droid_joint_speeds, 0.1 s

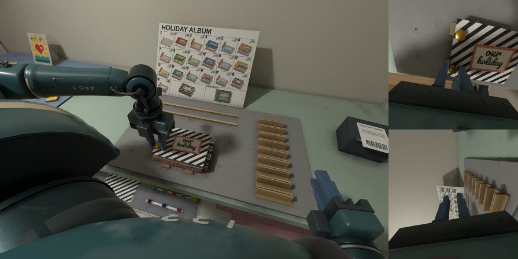R joints 30 49 -75 144 146 63 -22, 390 -67 140, 90 41 -13, -7 -16 -98, 18. L joints 58 87 -67 135 -97 84 64, 298 328 70, 0 -1 -100, 29 -96 1, 27. Torso joints 343. Base. Head 36 46. Camera 95 47 472, 57 41 -72, 58 -81 0

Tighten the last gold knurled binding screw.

[0.00, 0.00, 0.00, 0.00, 0.00, 0.00, 0.00, 0.83, -0.07, 0.01, 0.08, -0.01, 0.02, -0.02, 2.07, 0.76, 0.000, 0.000, 0.000, 0.00, 0.00, 0.00]
